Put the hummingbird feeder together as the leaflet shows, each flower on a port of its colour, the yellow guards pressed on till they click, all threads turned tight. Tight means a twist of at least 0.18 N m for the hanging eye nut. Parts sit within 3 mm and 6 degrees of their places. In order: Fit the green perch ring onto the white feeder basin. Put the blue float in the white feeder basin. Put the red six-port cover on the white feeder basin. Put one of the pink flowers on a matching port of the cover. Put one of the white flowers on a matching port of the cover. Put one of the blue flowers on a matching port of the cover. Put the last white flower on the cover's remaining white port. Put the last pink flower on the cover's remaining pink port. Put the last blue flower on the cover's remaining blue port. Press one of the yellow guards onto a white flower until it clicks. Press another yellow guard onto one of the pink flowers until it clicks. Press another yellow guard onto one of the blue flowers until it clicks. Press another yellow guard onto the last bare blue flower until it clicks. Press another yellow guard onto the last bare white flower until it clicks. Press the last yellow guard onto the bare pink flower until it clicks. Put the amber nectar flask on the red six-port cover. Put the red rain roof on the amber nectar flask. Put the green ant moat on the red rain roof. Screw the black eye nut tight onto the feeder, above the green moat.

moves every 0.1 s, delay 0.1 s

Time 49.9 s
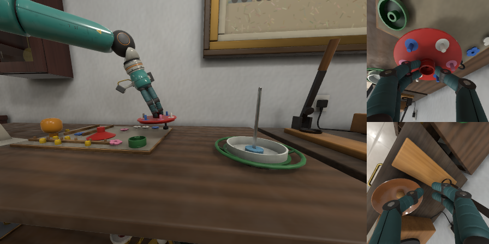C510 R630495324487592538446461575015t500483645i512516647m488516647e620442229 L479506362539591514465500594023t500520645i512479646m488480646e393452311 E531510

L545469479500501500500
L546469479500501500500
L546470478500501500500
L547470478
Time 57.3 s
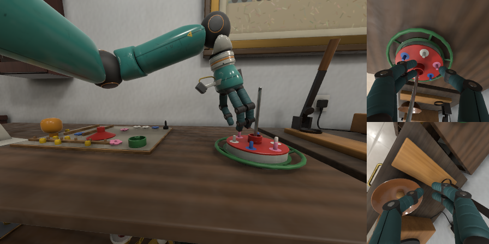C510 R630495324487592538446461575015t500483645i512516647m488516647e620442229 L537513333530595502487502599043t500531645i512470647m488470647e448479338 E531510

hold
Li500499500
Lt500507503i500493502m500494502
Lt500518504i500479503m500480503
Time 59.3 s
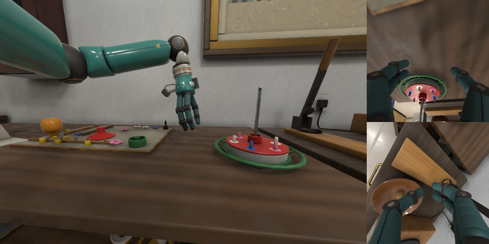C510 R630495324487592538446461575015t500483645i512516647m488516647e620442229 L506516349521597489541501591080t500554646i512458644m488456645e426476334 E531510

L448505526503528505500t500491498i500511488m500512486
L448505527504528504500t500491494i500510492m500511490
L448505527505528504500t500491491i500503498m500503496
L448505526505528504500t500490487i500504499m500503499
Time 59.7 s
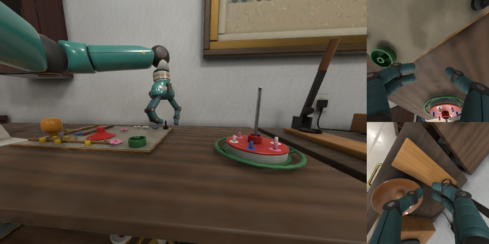C510 R630495324487592538446461575015t500483645i512516647m488516647e620442229 L483519361510599488575501567054t500543642i512471631m488471631e415473330 E531510

L448505526505528503500t500488489i500502500m500503500
L448505526505528502500t500490493
L448505526505528502500t500495500i500502499
L449505526505527501500t500498503i500507498m500506498
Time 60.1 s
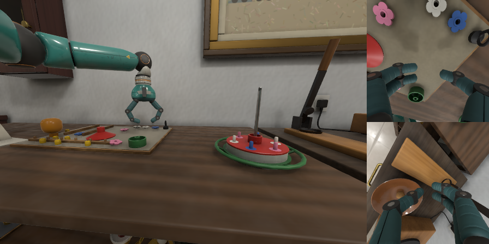C510 R630495324487592538446461575015t500483645i512516647m488516647e620442229 L460521372502600493595500531039t500529630i512474631m488473631e406469325 E531510

L452505524504526500500t500502499i500501500m500501500
L459504520502522500500t500496497i500500501m500501500
L468503516502517500500t500498497i500497501m500498501
L478502512502512501500t500498499
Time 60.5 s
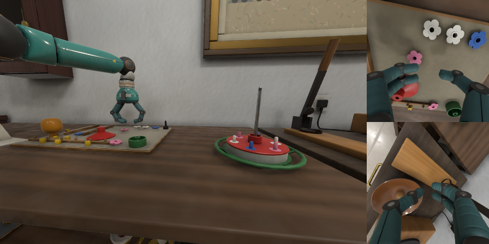C509 R630495324487592538446461575015t500483645i512516647m488516647e620442229 L441523382500600497600500496035t500528630i512476630m488476630e400465321 E531510

L485501508501508501500
L492501504500505500500
L496501502500503500500
hold
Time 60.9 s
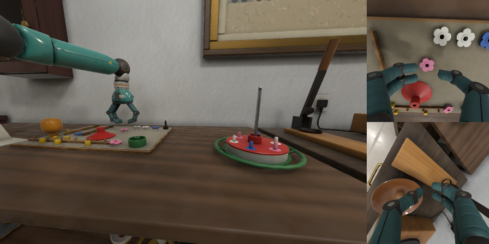C510 R630495324487592538446461575015t500483645i512516647m488516647e620442229 L435523385500600498599500485035t500527629i512474630m488475631e399465320 E531510

hold
hold
L500507499
L500515498
L500518498
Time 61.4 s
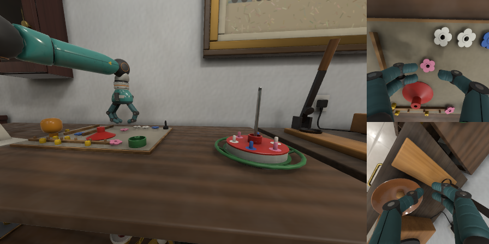C510 R630495324487592538446461575015t500483645i512516647m488516647e620442229 L435524385500600499599500485035t500527629i512474630m488475631e399465320 E531510

L500516500e499501500
L500513500
L500508500
L500506500
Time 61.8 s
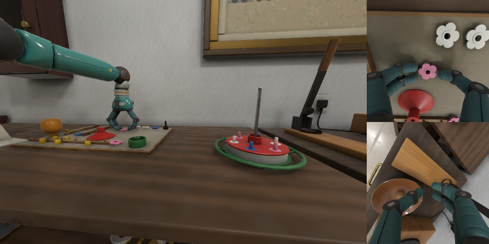C510 R630495324487592538446461575015t500483645i512516647m488516647e620442229 L435532385499600499599500485035t500527629i512474630m488475631e399467320 E531510

L500503500
hold
Li500499501
hold
Lt500501501
Lt500496501i500503501m500504501
L500501500t500495500i500504500m500505500
Li500505500
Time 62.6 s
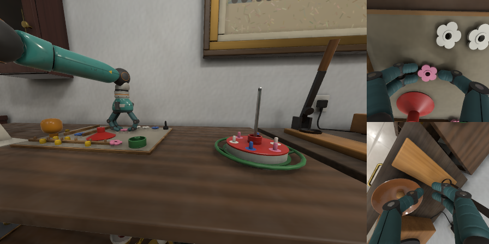C509 R630496324487592538446461575015t500483645i512516647m488516647e620443229 L435533385499600499599500485034t500526629i512475630m488475631e399467320 E531510

L500501500t500497500i500505500m500505500
Lt500503500i500502500m500501500
Lt500501500
L501501500t500500499i500500499
Lt500497499i500501499m500502499
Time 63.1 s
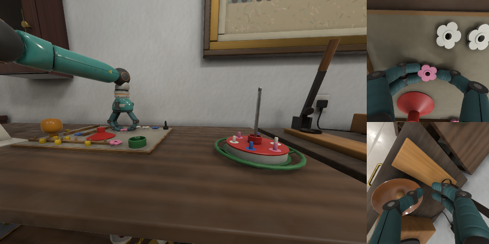C509 R630496324487592538446461575015t500483645i512516647m488516647e620443229 L435533385499600499599500485029t500525629i512479630m488479631e399467320 E531510

Li500501500
L500500500
L500499500
L500493500
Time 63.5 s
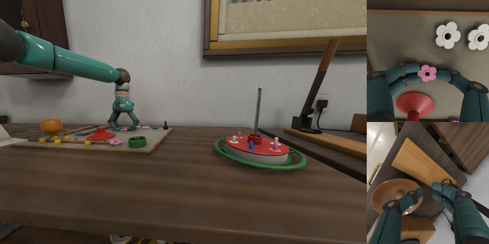C509 R630496324487592538446461575015t500483645i512516647m488516647e620443229 L435533385499600499599500485027t500523629i512479630m488479630e399467320 E531510

L503487499500499500500
L514485494500498500500
L527487489500497500500
L540489484500496500500
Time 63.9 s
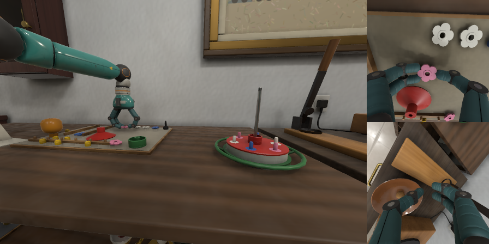C510 R630496324487592538446461575015t500483645i512516647m488516647e620443229 L438528384500600499599500486027t500523629i512479630m488479630e399466320 E531510

L548490481500495500500
L552490479500495500500
L553489478500494500500
L554489478500494500500
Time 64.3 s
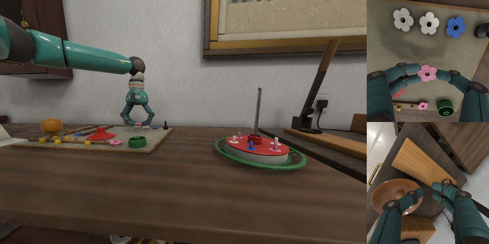C510 R630496324487592538446461575015t500483645i512516647m488516647e620443229 L457524376499600499600500493027t500523629i512479630m488479630e404468324 E531510

L553490479500495500500
L553491479499495499500
L554492478499494499500
L554493478500494500500
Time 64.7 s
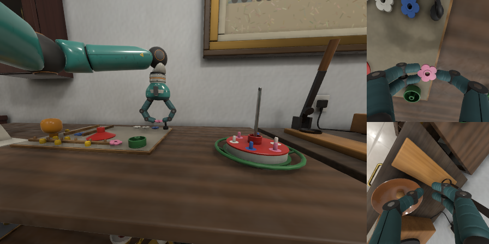C510 R630496324487592538446461575015t500483645i512516647m488516647e620443229 L480519367500600499600500501027t500523629i512479630m488479630e416473330 E531510

L554495478500495500500e540500513
L555496478500495500500e542495511
L554497479500494500500e545498509
L554500479500494499500e547496507
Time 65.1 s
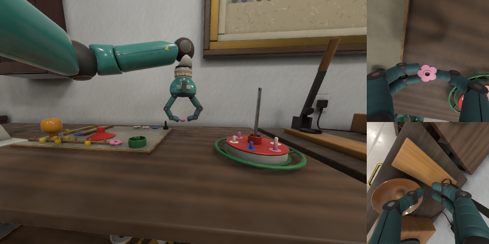C510 R630496324487592538446461575015t500483645i512516647m488516647e620442229 L504516357500600499600500509027t500523629i512479630m488479630e434474336 E531510

L553503479500495499500e547496504
L553504479500495499500e546500500
L549506481500495499500
L541506485500496500500
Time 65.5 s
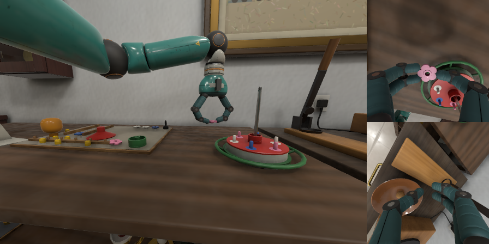C510 R630495324487592538446461575015t500483645i512516647m488516647e620442229 L527517347500600499598500518027t500523629i512479630m488479630e454473338 E531510

L532506488500497500500
L522504492500498499500
L513503495
L507501497500499500500
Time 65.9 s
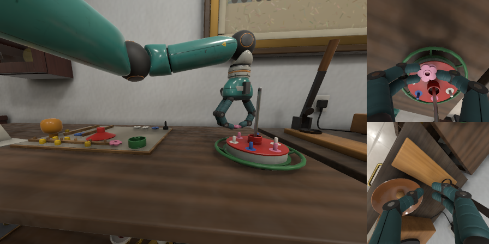C510 R629495322487592538446461575015t500483645i512516647m488516647e618442227 L540519340500600499597500522027t500523629i512479630m488479630e466474334 E531510

L504500498
hold
Lt500499500i500502499m500501500
hold
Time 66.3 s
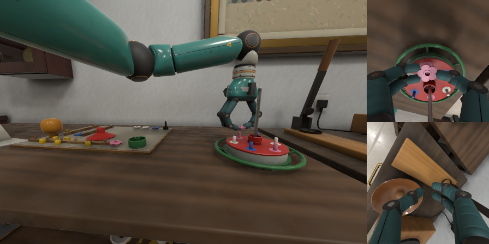C510 R629495322487592538446461575015t500483645i512516647m488516647e618442227 L543519339500600499597500523027t500523629i512479630m488479630e469474334 E531510

hold
L500504499501504500500
L500506498502507499500
L500505498502505499500
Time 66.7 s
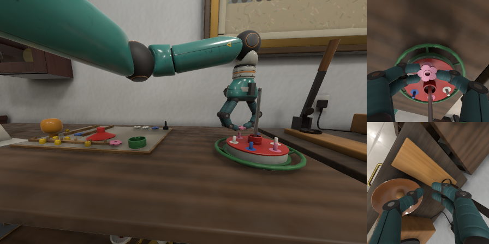C510 R629495322487592538446461575015t500483645i512516647m488516647e618442227 L543520339500600499598500521027t500524629i512479630m488479631e469474334 E531510

L500503500501502500500
L500503500
L500503500
L500504500
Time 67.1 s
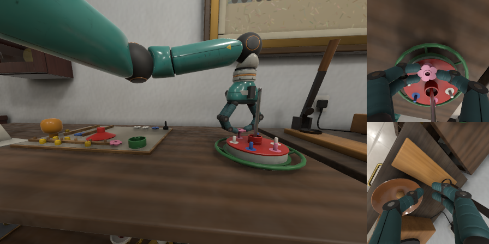C510 R629495322487592538446461575015t500483645i512516647m488516647e618442227 L543521339500600501599499516027t500524629i512479630m488479631e468475334 E531510

L500505500
L500507500
L500507500
L500506500
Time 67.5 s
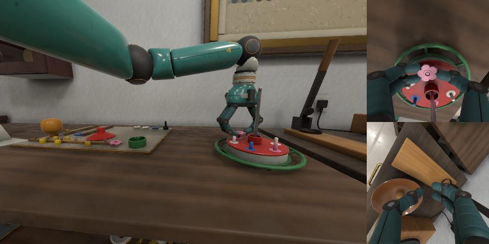C510 R629495322487592538446461575015t500483645i512516647m488516647e618442227 L543524339500600501599500516027t500524629i512479630m488479631e468476334 E531510

L500504500
hold
hold
hold
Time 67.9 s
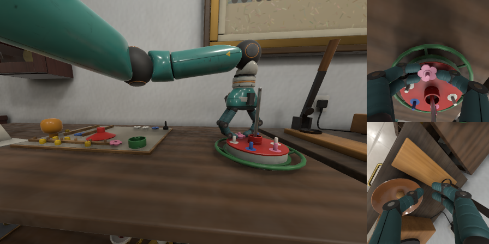C510 R629495322487592538446461575015t500483645i512516647m488516647e618442227 L543526339500600501599499516027t500524629i512479630m488479631e468477334 E531510

Li500501500
Lt500500499i500501500m500501500
Lt500502500i500498500m500498500
Lt500503500i500497500m500497500
hold
